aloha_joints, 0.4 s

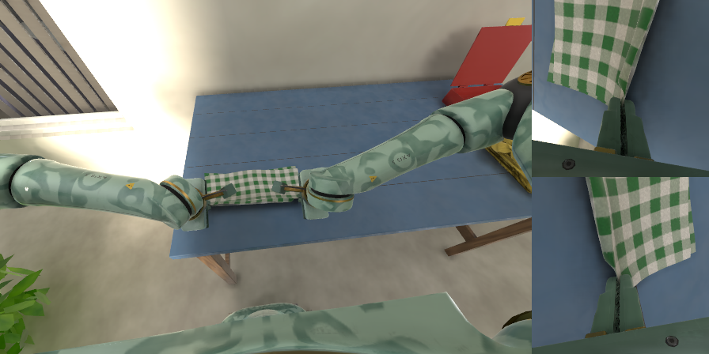R joints 100 36 -123 131 -163 85 -4, 417 -144 31, 42 1 -91, 91 -1 42, 2. L joints 91 35 -113 128 68 -93 42, 425 125 31, 43 0 -90, -90 1 -43, 3. Torso joints 285. Base. Head -7 54. Camera 160 -9 510, 58 -7 -81, -12 -99 0
[1.593, 0.615, -1.973, 2.240, 1.193, -1.628, 0.734, 0.02, 1.747, 0.620, -2.152, 2.284, -2.853, 1.483, -0.072, 0.02, 0.285, 0.000, 0.000, 0.000, -0.120, 0.948]

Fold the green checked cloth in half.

[1.580, 0.614, -1.990, 2.270, 1.166, -1.654, 0.781, 0.05, 1.840, 0.547, -2.286, 2.309, -2.846, 1.411, 0.084, 0.00, 0.284, 0.000, 0.000, 0.000, -0.119, 0.946]
